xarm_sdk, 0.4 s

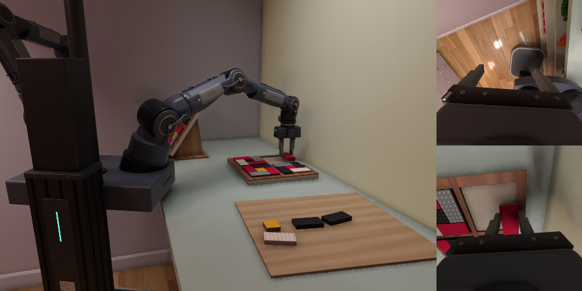R 472 -660 57, 1 0 -100, 37 -93 0, 38. L 341 286 314, 0 0 -100, 0 -100 0, 110. Base. Camera -914 -536 436, 96 13 -25, 13 -99 -1
right.set_servo_cartesian([471.8, -659.8, 56.7, -180.0, -0.4, 21.6])
right.set_gripper_position(296)
left.set_servo_cartesian([341.0, 285.8, 313.7, -180.0, 0.1, 0.0])
left.set_gripper_position(850)
base.move(0.0, 0.0, 0.0)

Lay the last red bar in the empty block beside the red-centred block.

right.set_servo_cartesian([471.1, -660.1, 46.9, -180.0, -0.4, 21.6])
right.set_gripper_position(250)
left.set_servo_cartesian([340.8, 285.8, 313.8, -180.0, 0.0, 0.0])
